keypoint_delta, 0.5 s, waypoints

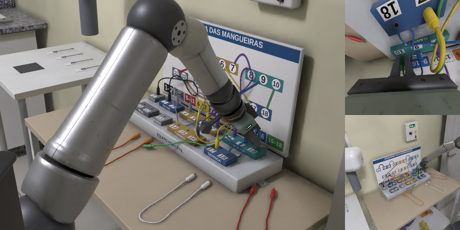R 237 550 979, 55 81 23, -35 -2 94, 10. Base. Camera 639, 0 43 90, 100 -1 0

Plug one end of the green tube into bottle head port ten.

R501504501493501509500502490 B500500500
